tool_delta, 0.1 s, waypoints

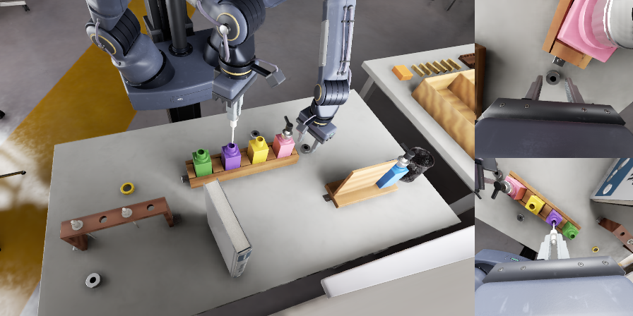R 16 439 426, 0 100 0, -51 0 -86, 11. L 267 659 510, 0 100 0, -60 0 80, 45. Base. Camera 693, 4 83 56, 100 -5 0

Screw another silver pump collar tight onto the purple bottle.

R500500510500500500495 L500500516501501499500 B500500500
